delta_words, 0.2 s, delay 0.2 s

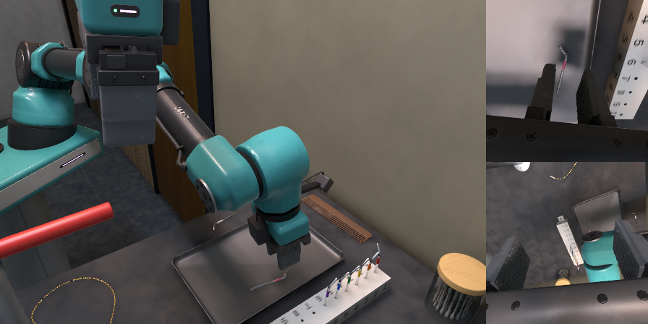R -110 130 303, -13 99 -5, -41 -1 91, 94. L 68 457 444, 14 99 5, 43 -2 -90, 26. Camera 530, 0 53 85, 100 0 0

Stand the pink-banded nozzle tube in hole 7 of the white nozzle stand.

R right 0 L left 1 down 13 near 1 tipaway 2 cw 2 tipright 1
